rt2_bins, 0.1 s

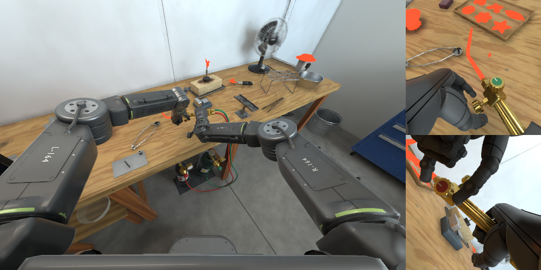R 716 12 861, 70 -16 -69, 70 30 65, 0, tips -7 20 101, 16 27 64, 8 28 52, -7 26 54, -15 25 56. L 668 98 868, 28 -47 -84, -20 -88 43, 21, tips 13 -16 104, 13 -62 106, 5 -37 62, -8 -33 56, -18 -33 50. Base. Head 0 49. Camera 134 1 1357, 66 0 -75, 0 -100 0

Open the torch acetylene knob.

0 128 128 128 128 128 128 255 128 128 128 128 128 128 128 128 128 128 128 128 128 128 128 128 127 129 128 128 128 200 128 125 128 128 131 128 128 128 128 128 128 128 128 128 128 128 128 128 128 128
